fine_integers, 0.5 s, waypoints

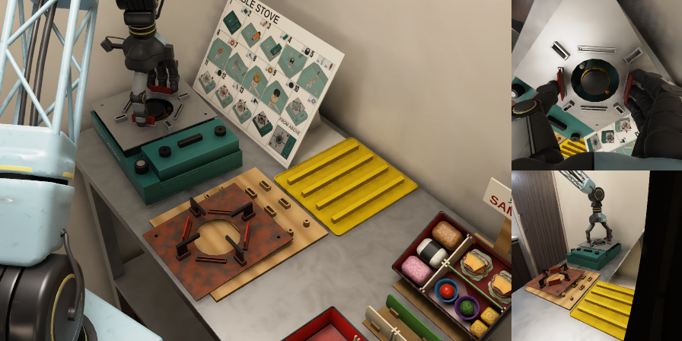R 719 401 122, 0 -1 -100, 93 36 -1, 121, tips 0 -76 176, 30 68 178, 0 68 178, -30 67 178. Camera -116 -457 969, 61 41 -68, 56 -83 1
71937,40120,12192,17679,25912,-170,12060,0,-7577,17597,3034,6817,17848,0,6812,17815,-3034,6738,17811

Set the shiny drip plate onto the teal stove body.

71914,40140,11236,17684,25915,-174,10600,0,-4695,17722,3034,5265,17945,0,5167,17909,-3034,5081,17898
